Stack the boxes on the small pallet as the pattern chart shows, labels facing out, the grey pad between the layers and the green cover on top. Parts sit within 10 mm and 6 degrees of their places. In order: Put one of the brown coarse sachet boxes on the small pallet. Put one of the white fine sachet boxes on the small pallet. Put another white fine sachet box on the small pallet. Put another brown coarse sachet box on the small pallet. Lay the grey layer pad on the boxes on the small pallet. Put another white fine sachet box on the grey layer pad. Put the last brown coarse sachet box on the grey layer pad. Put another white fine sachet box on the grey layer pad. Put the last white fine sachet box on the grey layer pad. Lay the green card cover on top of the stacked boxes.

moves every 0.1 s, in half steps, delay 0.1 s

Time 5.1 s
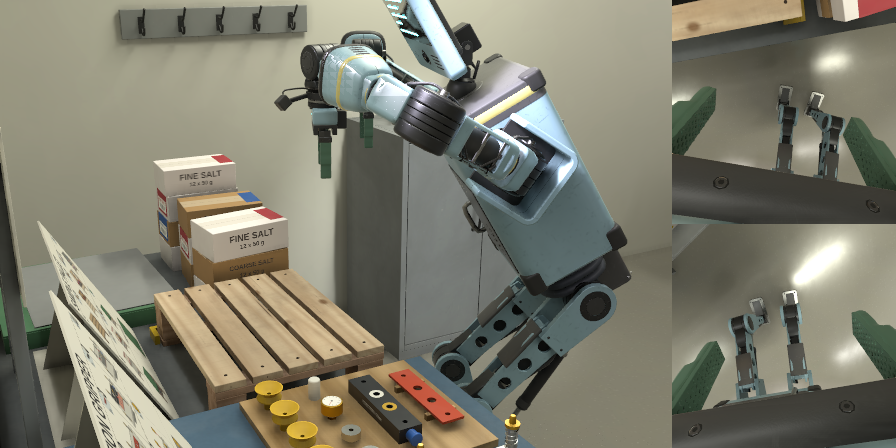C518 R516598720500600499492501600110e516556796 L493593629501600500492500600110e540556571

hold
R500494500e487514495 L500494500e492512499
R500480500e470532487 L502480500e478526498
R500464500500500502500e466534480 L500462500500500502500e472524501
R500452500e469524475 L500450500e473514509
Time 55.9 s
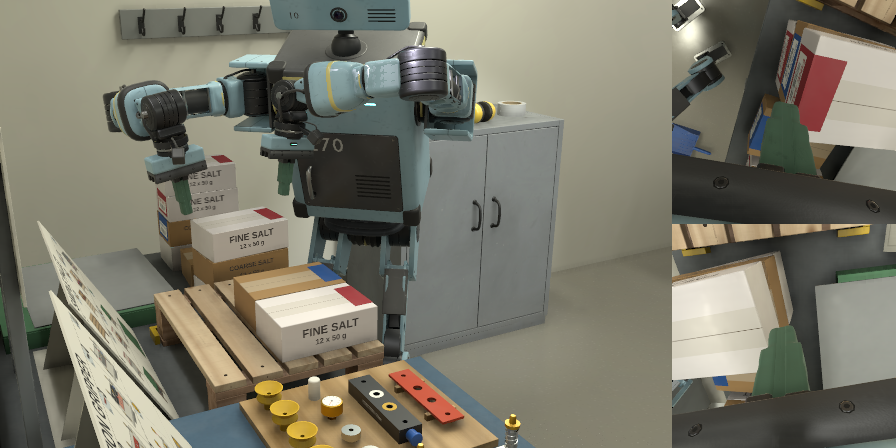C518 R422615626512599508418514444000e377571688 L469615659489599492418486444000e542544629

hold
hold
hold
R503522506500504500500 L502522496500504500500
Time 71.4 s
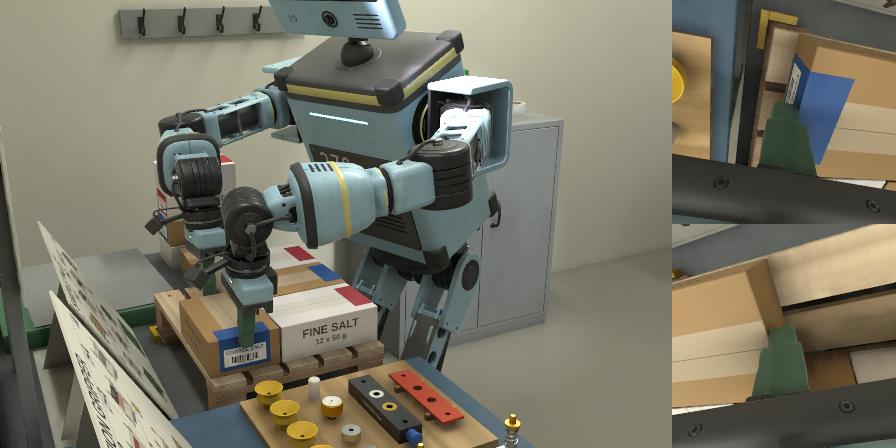C518 R444635563505599488456513589000e419579643 L467636518494599511456487589000e542571538

R493454513 L507456489
R497428506 L503426494
R500406502 L502402496
R501398506502500500500e498442500 L502394498
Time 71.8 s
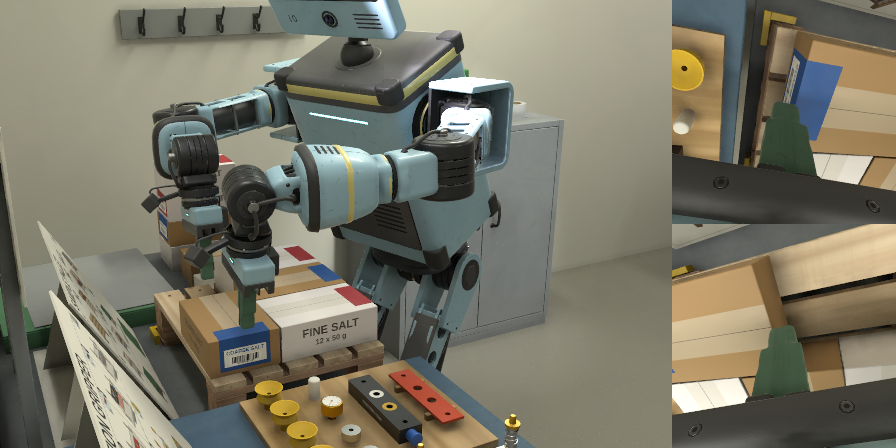C518 R443624565506599487456515589000e416575645 L468624516493599513457486589000e543568538

R513400523502510498500 L497400506500510498500e489448507
R527414541502524498500 L486414520500524498500
R547444563502540498500 L472442537500540500500
R563472579502554500500 L461470551500554500500
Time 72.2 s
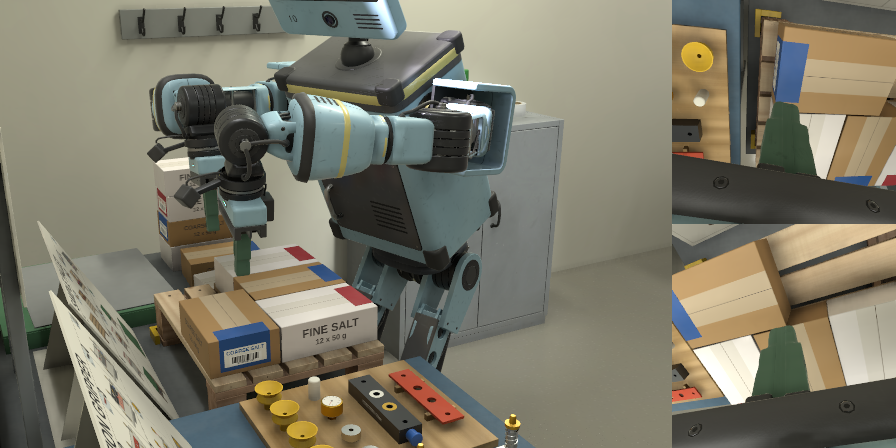C518 R447604571505599486468514594000e414563647 L466604519495599513468486594000e540558539

R572484583502560500500 L457484561500560498500
R571486575502558498500e495478509 L457484565500558500500
R557490556502546498500 L468490554500546500500
R540494536502532498500 L478492539500532500500
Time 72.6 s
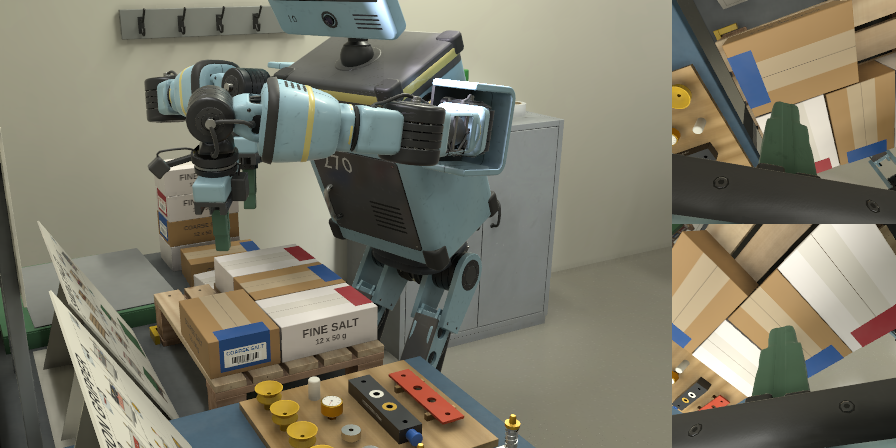C518 R462600588498599486509514599000e411559651 L457600532501599514510486599000e531556543

R522496516502516498500 L488496519500516500500
hold
R500500500500500500500
hold
hold
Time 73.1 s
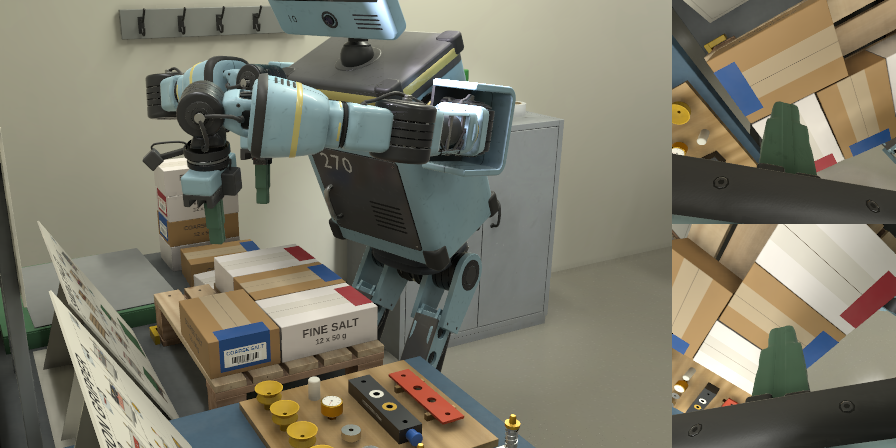C518 R465599591497599486520514597000e412558650 L455599535503599514520486597000e527556545

B499500495
B496499486
L500500502 B493499475
B491499466
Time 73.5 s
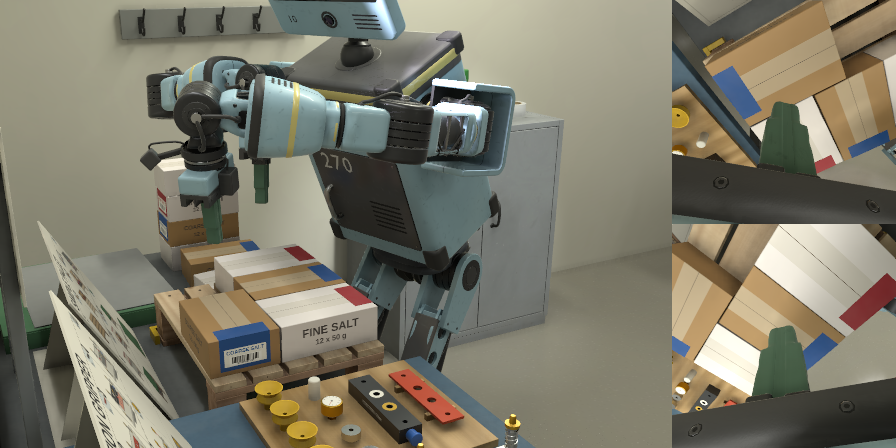C518 R464599592497599486522514597000e411558653 L452599537503599514521486597000e525556545

B489499457
B487498448
B485498440
R500500502 B483498434
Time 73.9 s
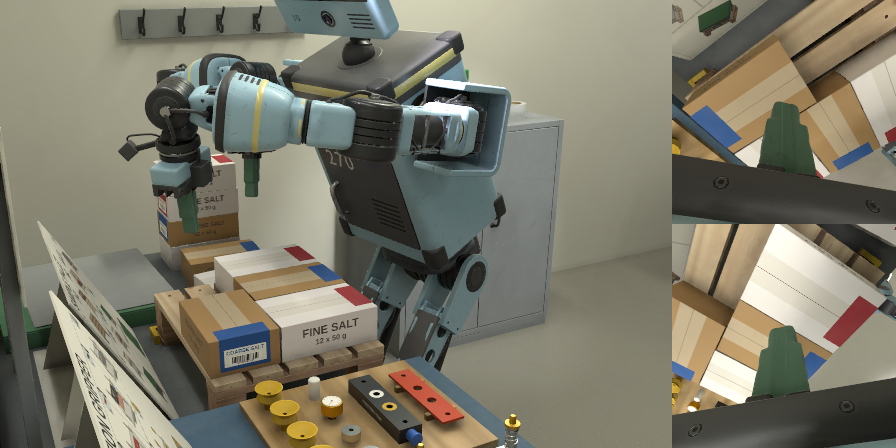C518 R458599605495599487534514593000e413558672 L439599551505599514534486593000e512556550

B481498429
B480498425
B480498422
B480498420
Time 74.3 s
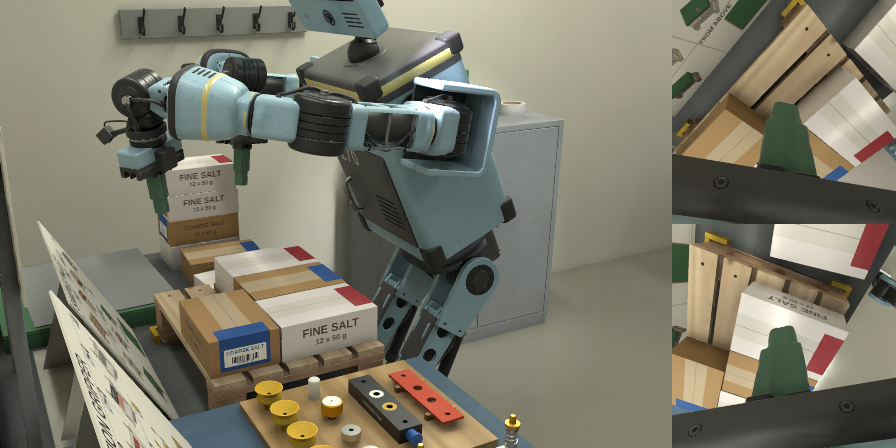C518 R450599628493599488553514584000e420558702 L420599579508599512552486584000e492556562

B479498420
B479498422
B480498424
B482499427
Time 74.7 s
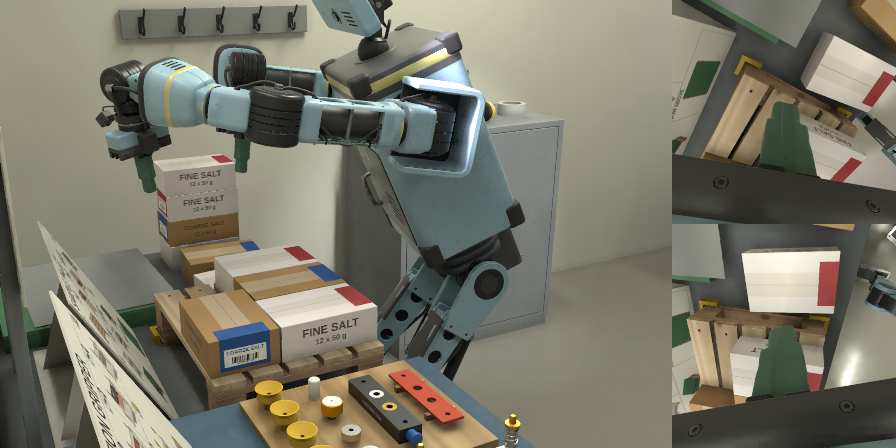C518 R448599658490599490573514567000e442558741 L406599619511599510573486567000e468556586

B483499432
B484498438
B486498445
B488498453
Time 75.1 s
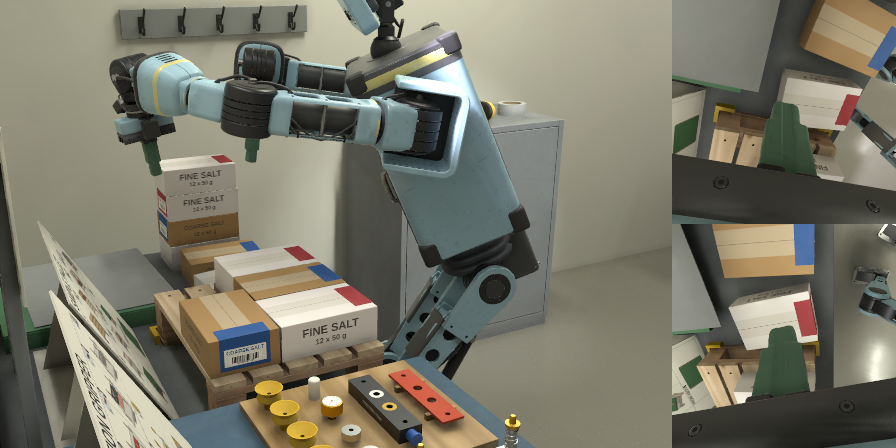C518 R450599677488599492584514552000e456558757 L402599647512599508584486553000e459556600

B490499463
B493499472
B495499481
hold
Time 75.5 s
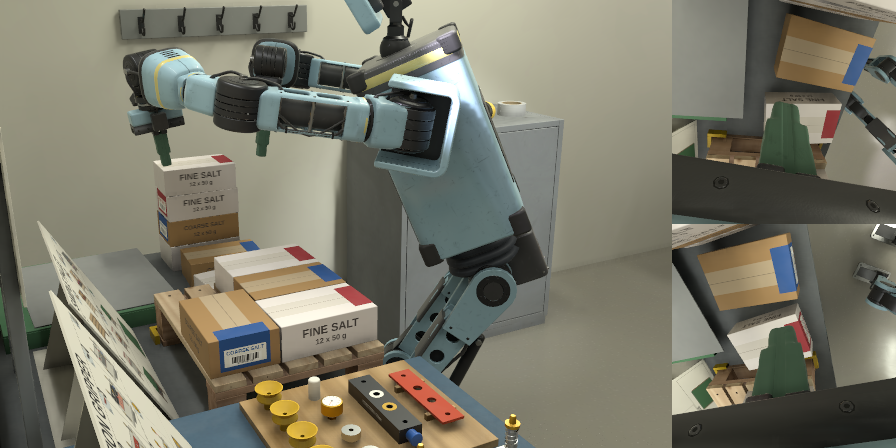C518 R454599690487599494590514542000e470558769 L403599665513599506590486542000e454556612

hold
hold
hold
hold
